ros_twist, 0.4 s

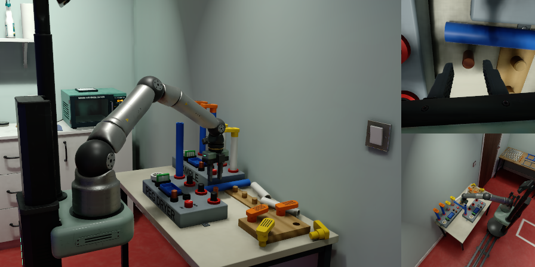R 613 267 85, 0 0 -100, 99 15 0, 42. Base. Camera -239 -1198 662, 46 86 -22, 89 -47 2

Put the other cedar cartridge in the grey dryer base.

twist: {linear: {x: 0.003, y: -0.010, z: -0.045}, angular: {x: 0.00, y: 0.00, z: 0.00}}
gripper: {position: 0.042}
cmd_vel: {linear: {x: 0.000, y: 0.000}, angular: {z: 0.000}}
